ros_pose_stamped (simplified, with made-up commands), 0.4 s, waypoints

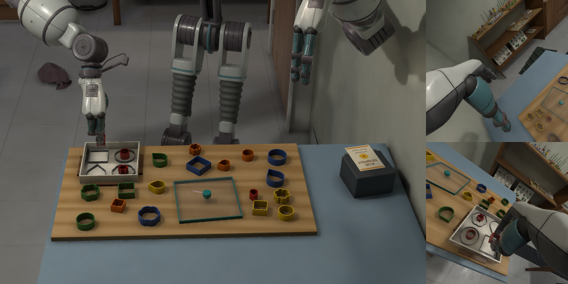R 605 -148 881, 0 0 -100, 96 28 0, 9, tips 21 36 153, 23 78 155, 9 55 81. L 714 440 1280, 0 0 -100, -100 0 0, 119, tips 21 13 152, 30 -130 154, 6 -130 154. Base. Camera 2160 613 2077, -79 -21 -58, -27 96 1
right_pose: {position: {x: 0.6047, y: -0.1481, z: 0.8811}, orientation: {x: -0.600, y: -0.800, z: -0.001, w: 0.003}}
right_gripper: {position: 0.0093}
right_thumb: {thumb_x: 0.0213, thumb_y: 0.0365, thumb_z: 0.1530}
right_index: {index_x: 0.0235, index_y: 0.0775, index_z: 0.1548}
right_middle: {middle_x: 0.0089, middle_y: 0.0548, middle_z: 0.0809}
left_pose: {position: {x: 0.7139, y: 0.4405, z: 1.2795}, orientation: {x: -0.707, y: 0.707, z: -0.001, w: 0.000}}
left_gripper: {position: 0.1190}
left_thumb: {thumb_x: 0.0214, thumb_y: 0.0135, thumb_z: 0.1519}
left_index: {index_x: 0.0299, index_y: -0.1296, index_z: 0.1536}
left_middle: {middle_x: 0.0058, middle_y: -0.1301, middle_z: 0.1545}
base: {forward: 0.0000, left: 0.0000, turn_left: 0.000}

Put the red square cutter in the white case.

right_pose: {position: {x: 0.6090, y: -0.1593, z: 0.8574}, orientation: {x: -0.610, y: -0.792, z: 0.003, w: 0.000}}
right_gripper: {position: 0.0000}
right_thumb: {thumb_x: 0.0214, thumb_y: 0.0420, thumb_z: 0.1518}
right_index: {index_x: 0.0238, index_y: 0.0720, index_z: 0.1539}
right_middle: {middle_x: 0.0089, middle_y: 0.0548, middle_z: 0.0808}
left_pose: {position: {x: 0.7141, y: 0.4410, z: 1.2792}, orientation: {x: -0.707, y: 0.707, z: -0.001, w: 0.000}}
